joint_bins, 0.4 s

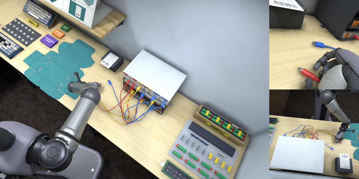R joints 84 2 46 75 51 70 -6, 563 -7 5, 42 19 -89, 40 -92 0, 12, tips 15 22 91, 14 57 91, 5 36 62, -9 34 55. Torso joints 834. Base. Camera 81 -424 1130, 44 12 -89, 36 -93 5

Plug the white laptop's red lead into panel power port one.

125 127 127 124 127 126 128 37 128 128 128 128 128 128 128 128 128 128 128 128 128 128 128 128
